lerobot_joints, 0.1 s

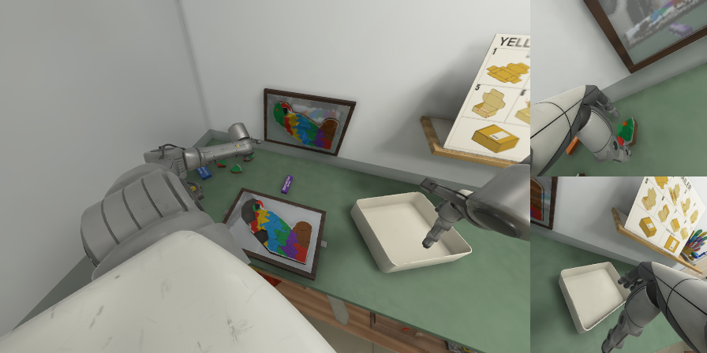R joints 79 41 -64 113 -127 93 -97, 561 -24 305, 0 0 -100, 100 0 0, 104, tips 9 -10 133, 25 112 135, 7 113 135, -11 113 131. L joints 8 61 -20 74 31 -49 62, 550 733 39, 0 0 -100, -68 -73 0, 37, tips 13 -14 134, 16 -87 135, 7 -47 80, -11 -43 71. Torso joints 821. Base. Head 50 47. Camera 107 64 719, 44 52 -73, 77 -64 0
{"right_j1.pos": 79.1, "right_j2.pos": 41.3, "right_j3.pos": -63.8, "right_j4.pos": 112.8, "right_j5.pos": -127.0, "right_j6.pos": 93.1, "right_j7.pos": -96.8, "right_grip.pos": 100, "right_thumb_x.pos": 8.8, "right_thumb_y.pos": -10.0, "right_thumb_z.pos": 133.1, "right_index_x.pos": 24.9, "right_index_y.pos": 112.2, "right_index_z.pos": 134.9, "right_middle_x.pos": 6.5, "right_middle_y.pos": 112.7, "right_middle_z.pos": 135.3, "right_ring_x.pos": -11.4, "right_ring_y.pos": 113.1, "right_ring_z.pos": 131.3, "left_j1.pos": 7.9, "left_j2.pos": 61.3, "left_j3.pos": -20.3, "left_j4.pos": 74.4, "left_j5.pos": 30.6, "left_j6.pos": -49.5, "left_j7.pos": 62.1, "left_grip.pos": 36, "left_thumb_x.pos": 12.6, "left_thumb_y.pos": -13.7, "left_thumb_z.pos": 133.5, "left_index_x.pos": 16.3, "left_index_y.pos": -87.1, "left_index_z.pos": 135.5, "left_middle_x.pos": 6.8, "left_middle_y.pos": -46.9, "left_middle_z.pos": 80.3, "left_ring_x.pos": -11.0, "left_ring_y.pos": -43.3, "left_ring_z.pos": 71.3, "t1.pos": 820.7, "forward.pos": 0.0, "left.pos": 0.0, "turn_left.pos": 0.0, "pan.pos": 50.0, "tilt.pos": 47.0}

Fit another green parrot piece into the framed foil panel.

{"right_j1.pos": 79.1, "right_j2.pos": 41.3, "right_j3.pos": -63.8, "right_j4.pos": 112.8, "right_j5.pos": -127.0, "right_j6.pos": 93.1, "right_j7.pos": -96.8, "right_grip.pos": 100, "right_thumb_x.pos": 8.8, "right_thumb_y.pos": -9.9, "right_thumb_z.pos": 133.1, "right_index_x.pos": 24.9, "right_index_y.pos": 112.2, "right_index_z.pos": 134.9, "right_middle_x.pos": 6.5, "right_middle_y.pos": 112.7, "right_middle_z.pos": 135.4, "right_ring_x.pos": -11.4, "right_ring_y.pos": 113.0, "right_ring_z.pos": 131.4, "left_j1.pos": 8.4, "left_j2.pos": 59.9, "left_j3.pos": -20.8, "left_j4.pos": 72.5, "left_j5.pos": 29.6, "left_j6.pos": -48.2, "left_j7.pos": 62.0, "left_grip.pos": 35, "left_thumb_x.pos": 12.7, "left_thumb_y.pos": -13.2, "left_thumb_z.pos": 133.6, "left_index_x.pos": 16.3, "left_index_y.pos": -85.1, "left_index_z.pos": 135.5, "left_middle_x.pos": 6.9, "left_middle_y.pos": -46.9, "left_middle_z.pos": 80.4, "left_ring_x.pos": -11.0, "left_ring_y.pos": -43.2, "left_ring_z.pos": 70.7, "t1.pos": 820.7, "forward.pos": 0.0, "left.pos": 0.1, "turn_left.pos": 0.0, "pan.pos": 49.9, "tilt.pos": 47.0}
